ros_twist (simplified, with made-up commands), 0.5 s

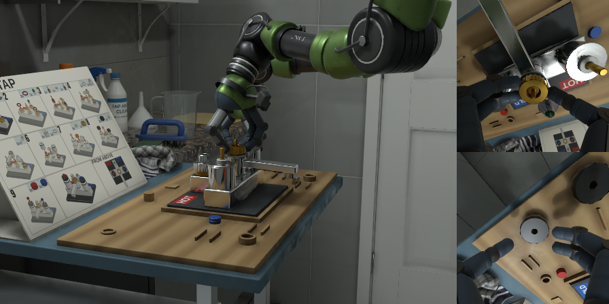R 565 -279 51, 0 0 -100, -86 51 0, 49, tips 0 -34 131, 12 33 132, -12 33 132. L 477 -4 115, 0 -1 -100, 50 86 -1, 33, tips 0 27 130, 12 -23 131, -12 -23 131. Base. Camera 52 1174 379, 34 -92 -21, -94 -35 0

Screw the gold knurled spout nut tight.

right_twist: {linear: {x: 0.001, y: 0.000, z: -0.001}, angular: {x: 0.00, y: 0.00, z: 0.00}}
right_gripper: {position: 0.050}
right_thumb: {thumb_x: 0.000, thumb_y: 0.000, thumb_z: 0.000}
right_index: {index_x: 0.000, index_y: 0.000, index_z: 0.000}
right_middle: {middle_x: 0.000, middle_y: 0.000, middle_z: 0.000}
left_twist: {linear: {x: -0.001, y: -0.001, z: -0.001}, angular: {x: -0.01, y: 0.00, z: -0.86}}
left_gripper: {position: 0.014}
left_thumb: {thumb_x: 0.000, thumb_y: -0.024, thumb_z: -0.015}
left_index: {index_x: 0.000, index_y: 0.017, index_z: -0.009}
left_middle: {middle_x: 0.000, middle_y: 0.017, middle_z: -0.011}
cmd_vel: {linear: {x: 0.000, y: 0.000}, angular: {z: 0.000}}
